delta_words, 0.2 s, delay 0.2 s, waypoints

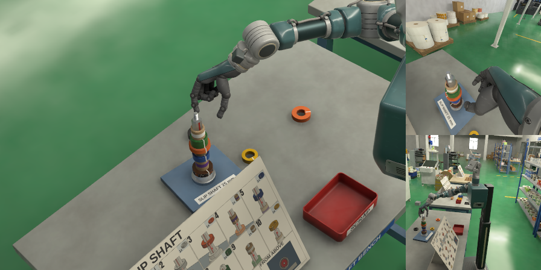R -84 1191 1193, -18 87 -47, -93 1 38, 29, tips 15 16 124, 15 78 125, 6 43 74, -10 40 66, -21 39 60. Base. Camera 1396, -6 73 68, 100 8 0

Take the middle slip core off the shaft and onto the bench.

R left 14 up 6 near 23 tipaway 0 open 1t500500500i499501500m500500500r500500500l500500500 B500500500
